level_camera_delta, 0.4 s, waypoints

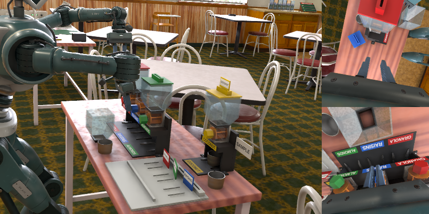R -92 530 1557, 21 97 9, -39 0 92, 6. L -159 384 1825, 11 97 -23, -90 0 -43, 31. Base. Camera 667, 3 31 95, 100 -8 0

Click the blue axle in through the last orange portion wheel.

R496503497502501498540 L501501501500500500500 B501500500
